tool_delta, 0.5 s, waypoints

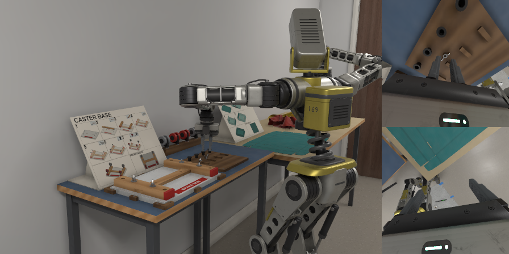R 693 188 1976, 0 100 0, 84 0 54, 110. L 77 444 1721, 0 100 0, 99 0 -15, 23. Base. Camera 506, 0 19 98, 100 0 0

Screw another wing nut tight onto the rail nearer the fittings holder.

R500500500 L500500510500500563500 B500500500
